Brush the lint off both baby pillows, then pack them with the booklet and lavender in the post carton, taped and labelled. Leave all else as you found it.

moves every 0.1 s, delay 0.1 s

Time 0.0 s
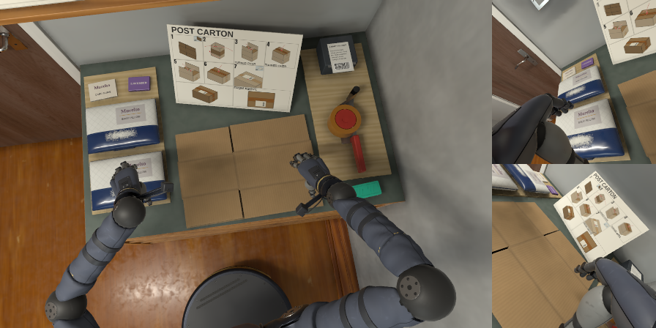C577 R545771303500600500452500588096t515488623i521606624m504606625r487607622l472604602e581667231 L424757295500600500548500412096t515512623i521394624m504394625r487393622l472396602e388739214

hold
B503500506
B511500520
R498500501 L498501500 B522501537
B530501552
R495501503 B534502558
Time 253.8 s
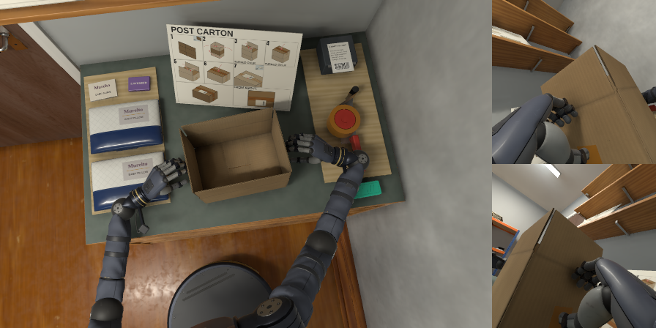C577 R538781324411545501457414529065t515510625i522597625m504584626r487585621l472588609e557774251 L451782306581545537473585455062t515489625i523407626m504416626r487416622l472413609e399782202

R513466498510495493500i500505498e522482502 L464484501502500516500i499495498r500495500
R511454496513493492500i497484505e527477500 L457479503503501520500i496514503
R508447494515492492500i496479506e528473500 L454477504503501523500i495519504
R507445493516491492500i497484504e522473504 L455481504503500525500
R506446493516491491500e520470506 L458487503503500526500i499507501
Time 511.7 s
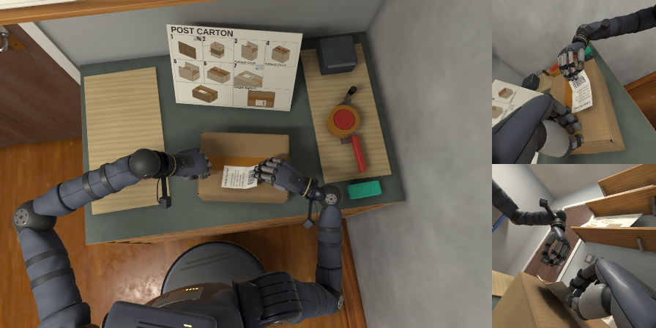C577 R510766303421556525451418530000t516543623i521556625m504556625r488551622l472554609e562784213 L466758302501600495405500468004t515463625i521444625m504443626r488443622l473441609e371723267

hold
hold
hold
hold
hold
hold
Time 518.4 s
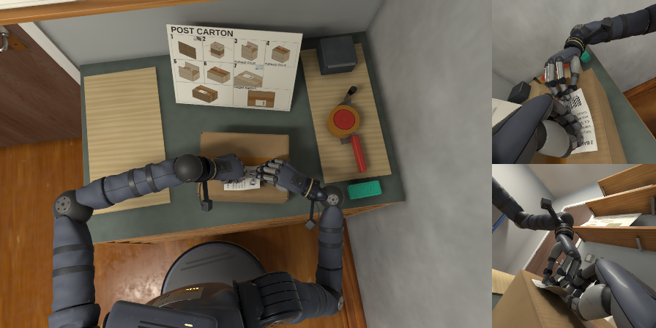C577 R512767303421556525451418530000t515540624i521555625m504556625r488551622l472553609e562784212 L491769301502600495404501471004t515463624i521444625m504444625r488443622l473441609e391728274

hold
R501501501499500501500
Rt502504499
hold
Li500499500
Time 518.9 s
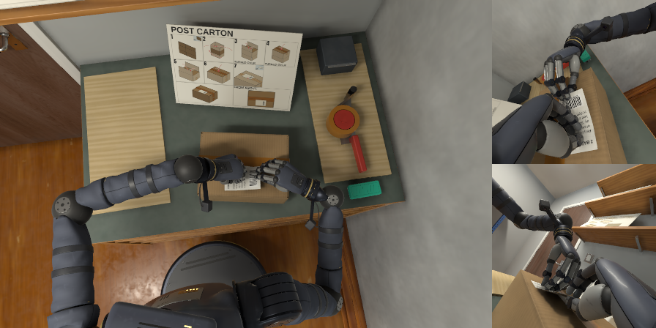C577 R512767303421556525452418530001t515540624i521555624m504556625r488551622l472553609e562784212 L491770301503600496404501471003t515463624i521444625m504444625r488443622l473441609e391727274

R500499501t501502499m500499499
R499498501t500500499m500499500
R498498502t500498500i500502500m500501500r500502500l500502500
R498498502t500497500i500503500m500503500r500503500l500503500
R498497502t500499500i500502500m500502500r500502500l500502500
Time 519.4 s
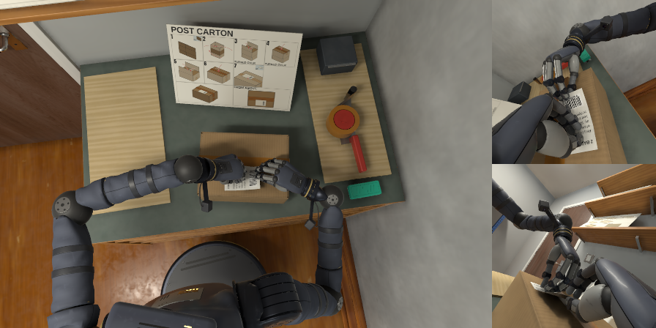C577 R511766303421556524452418530003t515539623i521556624m504557625r488552622l473554609e562784213 L491770301503600496404501471004t515463624i521444625m504444625r488443622l473441609e391727274

R498497502t500498500i500502500m500503500r500502500l500502500 Lm500499500
R499497503t500490500i500509500m500508500r500513500l500508500 Lt499501500
R499498503t500487501i500508501l500514500 L499509500m500499501
R503499502t500487500i500507501r500511500l499511500e505497500 Lm500499501
R510499501t500491500l500507500
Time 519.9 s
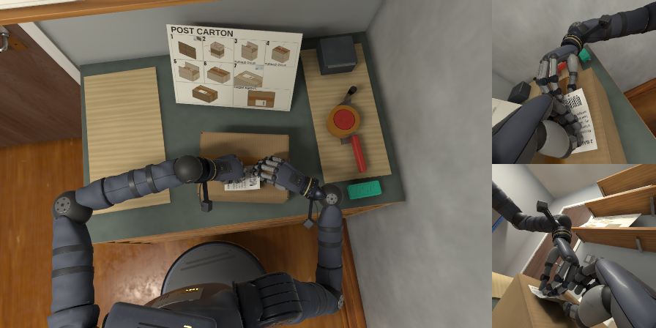C577 R510765303421556524452418530022t515528624i521565625m504566625r488565622l473566610e563784214 L491770301503600495404501471004t515462624i521444625m504444625r488443622l473441609e391727274

R516500500t500497500 Lt500498500i500501500
R518501500t500502500 Lt500494498i500503499m500501500
R519501501t500504500 Lt501493498
R521500501t500504500
R523500500 Lt500496499
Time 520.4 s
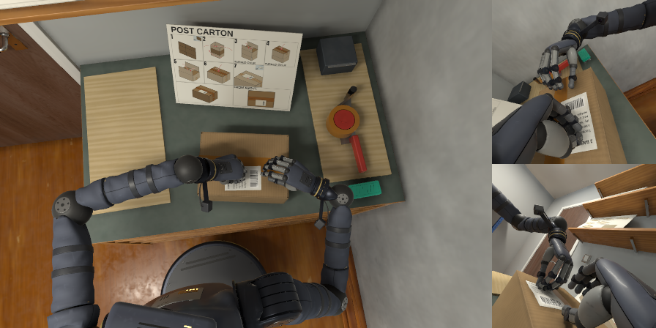C577 R519764303421556524452418530026t515525624i521566625m504567625r487567622l473570610e565782213 L491770301503600496404501471000t516459623i521446624m504444624r488443622l473441609e391728274

R526500500 Lt500497499
R522503500
R512510501
R503511501
R500506501
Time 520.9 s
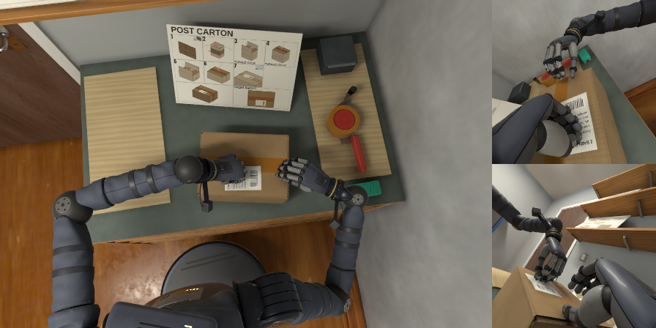C577 R529767303421556525452418530024t515527624i521566625m504567625r487567622l473570610e567781213 L492770301503600496404501471000t516458623i521446624m504445624r488443622l473441609e391728274

hold
Rt500497501
Rt500496501
hold
Rt500495501
hold
Rt499494501
hold
Rt499493501
Rt499493502
Rt499492502
hold
Rt499491501
hold
hold
Rt499491501
Rt499490501
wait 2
Rt499490501
Rt499489501
hold
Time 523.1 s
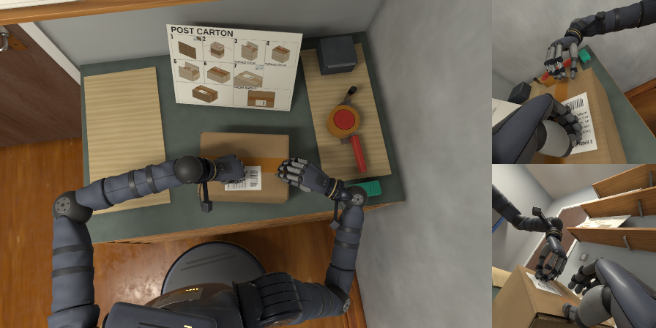C577 R529767303421556525452418530024t515528624i521566625m504567625r487567622l473570610e567781213 L492770301503600496404502471000t516458623i521446624m504445624r488443622l473441609e391728274

hold
hold
Rt499489501
hold
Rt499488501
hold
hold
hold
Rt500488502
hold
hold
Rt499487502
hold
hold
hold
hold
hold
Rt499487501
hold
hold
hold
Rt499486500
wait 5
Rt499487502
hold
hold
Rt499486502 L508507501
L517507502
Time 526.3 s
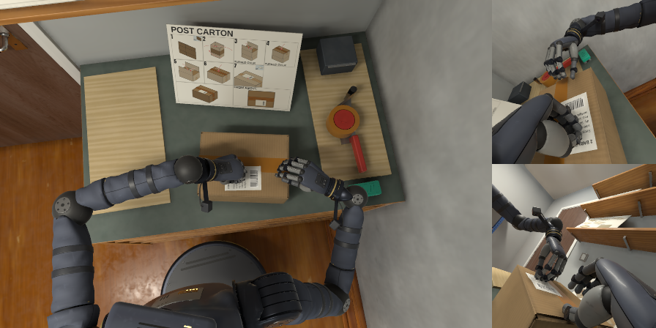C577 R529767303421556525452418530025t515527624i521566625m504567625r487567622l473570610e567781213 L492770301503600496404502471000t516458623i521446624m504446624r488443622l473441609e391728274

L523506503
L524506504
Rt500488501 L524505503500499501500t501498500
L524505503
L523504502500499500500
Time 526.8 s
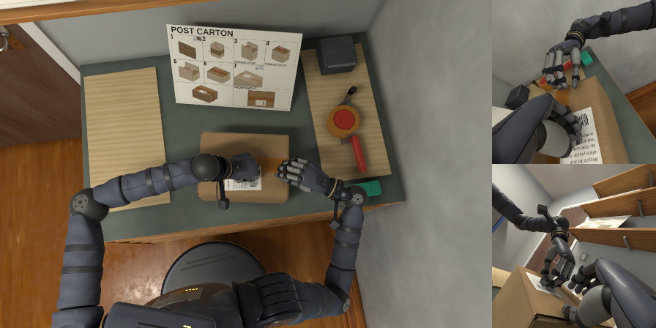C577 R529767303421556525452418530025t515527624i521566625m504567625r487567622l473570610e567781213 L503770302502600495405500470000t515459623i521446624m504447624r488443622l473441609e402727275

L520504499t500498500
L514504492t500499500i500499501
L506504485t501500500e499499500
L498504483t502501501e491498500
L491504486t501502500m500498501
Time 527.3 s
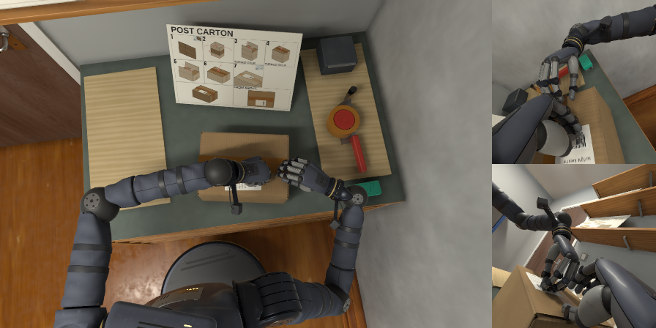C577 R529767303421556524452418530024t516527624i521566625m504567625r487567622l473570610e567781213 L510770298502600496405501469000t514458623i521446625m504446624r488443622l473441609e408727276

L484504492t501503501i500499500
L479505498
L477505501t500502501
L476505501
L476505501
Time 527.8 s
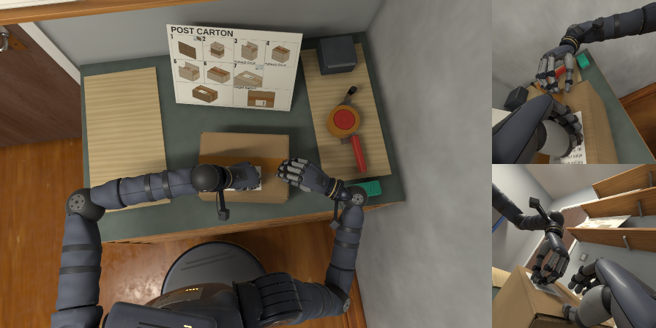C577 R529767303421556525452418530024t515527624i521566625m504567625r487567622l473570610e567781213 L501770295503600496405501469001t516460624i521444625m504444625r488443622l473441609e399727275

L475505502
L476505502
L477505502t499504501
L481505507
L486505512
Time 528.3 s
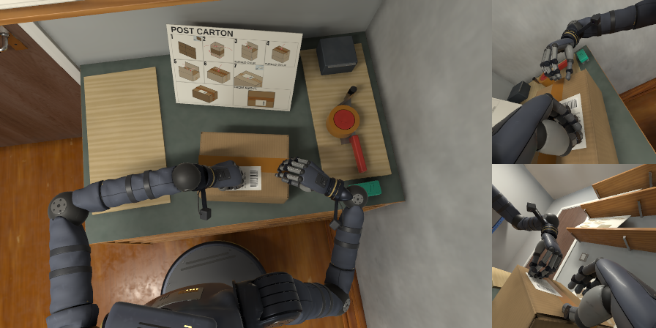C577 R529767303421556525452418530024t515527624i521566625m504567625r487567622l473570610e567781213 L489770296503600496405501469000t516458623i521444625m504444624r488443622l473441609e388728273

L492505518
R501502501 L496502521i500499501m500499501l500499500
R505491501 L496486515500499500500t497510502i500492502m500491502r499493501l499493501e500487502
R511479500500501499500t499482501i500505500m500505500r500505500l500504500 L491470506500498500500t497522502i500480502m500485502r499484501l499485502e491480500
R514476499500502498500t499478499i500513500m500513500r500511500l500512500 L477469499502494498500t499528500i500477500m500475500r500479500l500475500
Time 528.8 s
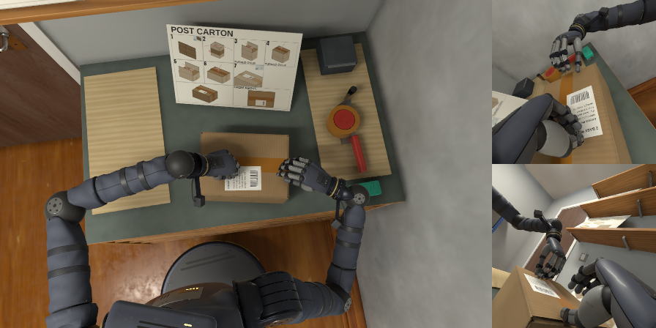C577 R531764303421556524451418531034t515518625i521566625m504567625r487567622l473570610e568780213 L486766304502600495405501468010t515465625i521440626m504440626r487439623l472437610e387726273

R515480499500504498500t500489499i500518500m500515500r500517500l500515500 L461479495504491497500t500523499m500482499r500479499l499481500
R516487501500507497500t501498499m500514500r500512500 L452485495504489496500i500487498m500486499l501486498
R518493502500509495500r500508500e507493490 L451488496503489496500i500492499m500493500r500492499
R520496502500510495500t501504500l500504500e507492489 L452490496503489496500
R521496501500510495500e505494490 L453489496504489496500t500501500
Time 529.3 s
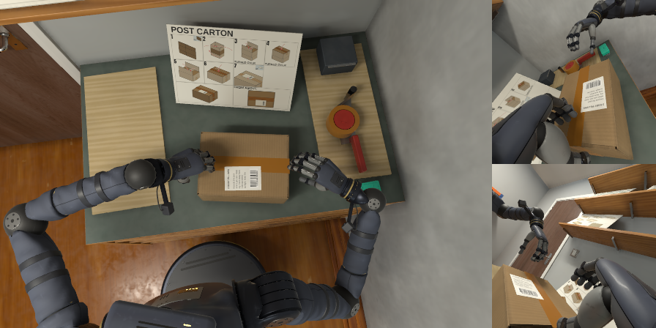C577 R540756304428561533450421536063t515507624i521585625m504585625r487585622l473585610e572776212 L464756302509600503413509452060t515491624i521415625m504416625r487414622l473413609e366722265

R521496501500510495500t500501500 L452488496504489496500m500499500
R520496502499510494500 L451489496504489496500e462498463
R519496503499511494500l500502499 L451489496503489496500e464496460
R520496502500510495500 L452489496503488496500e466497457
R520496501500510495500 L453489496504488496500
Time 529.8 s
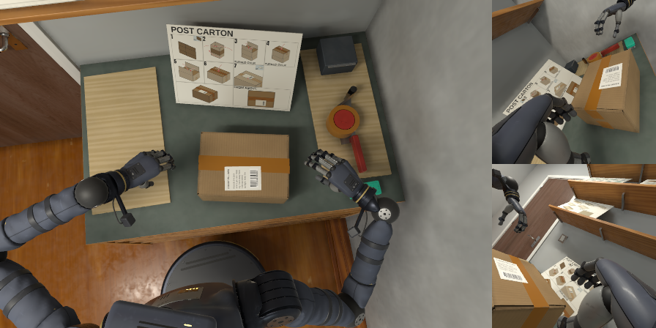C577 R552754306443568546451427547062t515508624i521585625m504586625r487586622l473588610e575773207 L437749300516598513426520436062t515492624i521414625m504415625r487414622l473412609e344721245

R519496502500509495500l499502499 L456490496504490497500
R512498501500506497500 L472494497502494498500
Rl499502499
hold
hold
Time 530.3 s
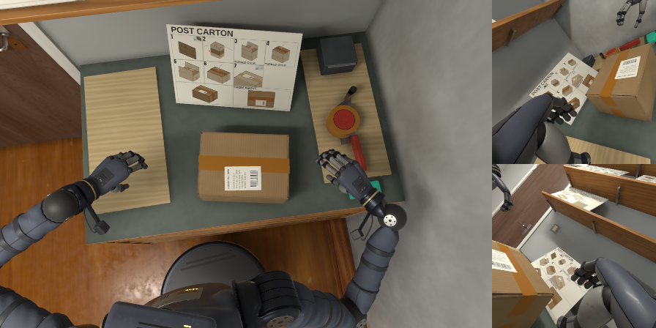C577 R559753306451571551452429552062t515508624i521585625m504586625r487586622l473586610e576771204 L422746299518596520436527428062t515492624i521414625m504415625r487414622l473412609e333721228

hold
hold
R498500500 L499500500
L499500500
hold
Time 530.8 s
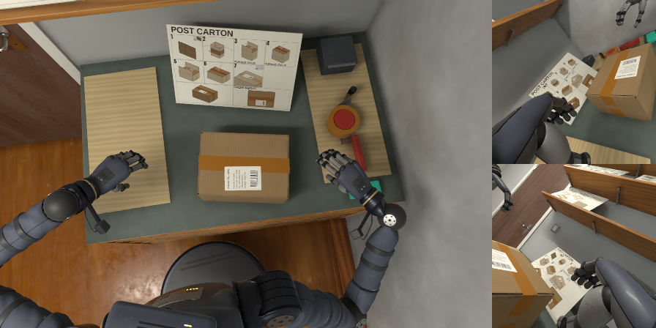C577 R559753306451571551452429552062t515508624i521585625m504586625r487586622l473585610e576772204 L422746299518597519436526428062t515492624i521414625m504415625r487414622l473412609e333721228

hold
hold
L500500500
hold
hold
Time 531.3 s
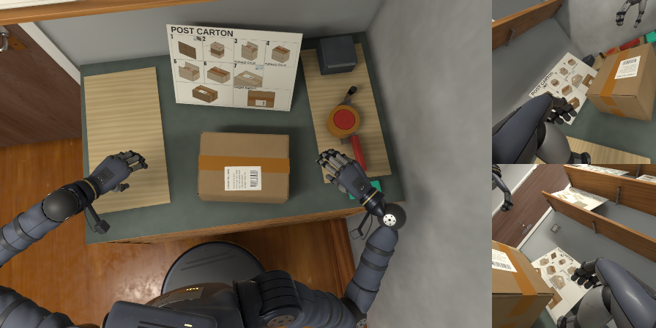C577 R559753306451571551452429552062t515508624i521585625m504586625r487586622l473585610e576772204 L422746299518597519436526428062t515492624i521414625m504415625r487414622l473412609e333721228

hold
hold
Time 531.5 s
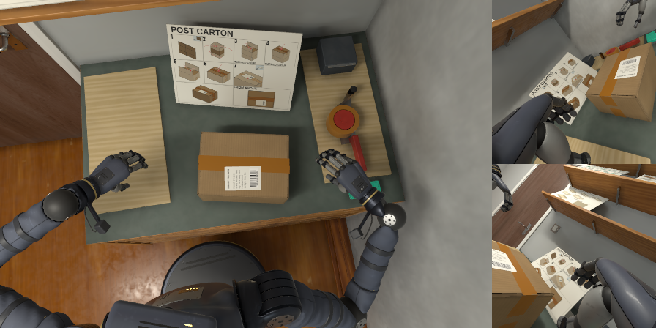C577 R559753306451571551452429552062t515508624i521585625m504586625r487586622l473585610e576772204 L422746299518597519436526428062t515492624i521414625m504415625r487414622l473412609e333721228

hold
hold
hold
hold
hold
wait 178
done
